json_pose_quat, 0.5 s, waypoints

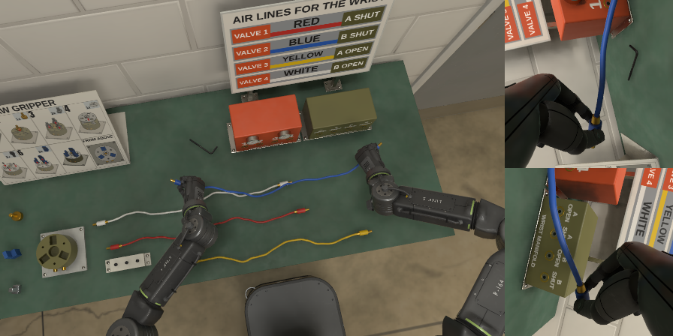R 591 -261 181, 47 -63 -62, 79 62 -3, 3, tips 12 28 104, 13 51 106, 5 38 52, -9 36 47, -18 35 42. L 591 302 181, 47 63 -62, -79 62 4, 3, tips 13 -30 104, 13 -52 106, 5 -38 52, -9 -36 47, -19 -35 43. Base. Camera 348 141 1263, 23 -4 -97, -18 -98 0
{"right": {"position": [0.591, -0.261, 0.181], "rotation": [0.384, 0.388, 0.813, -0.203], "gripper": 0.003, "thumb": [0.012, 0.028, 0.104], "index": [0.013, 0.051, 0.106], "middle": [0.005, 0.038, 0.052], "ring": [-0.009, 0.036, 0.047], "little": [-0.018, 0.035, 0.042]}, "left": {"position": [0.591, 0.302, 0.181], "rotation": [0.385, -0.388, 0.812, 0.205], "gripper": 0.003, "thumb": [0.013, -0.030, 0.104], "index": [0.013, -0.052, 0.106], "middle": [0.005, -0.038, 0.052], "ring": [-0.009, -0.036, 0.047], "little": [-0.019, -0.035, 0.043]}, "base": [0.000, 0.000, 0.000]}

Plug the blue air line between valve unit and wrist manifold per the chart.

{"right": {"position": [0.572, -0.270, 0.212], "rotation": [0.438, 0.289, 0.835, -0.164], "gripper": 0.000, "thumb": [0.015, 0.043, 0.099], "index": [0.016, 0.035, 0.100], "little": [-0.018, 0.034, 0.043]}, "left": {"position": [0.573, 0.244, 0.213], "rotation": [0.440, -0.288, 0.834, 0.168], "gripper": 0.000, "thumb": [0.014, -0.044, 0.099], "index": [0.015, -0.037, 0.101], "ring": [-0.009, -0.036, 0.046], "little": [-0.018, -0.035, 0.043]}}
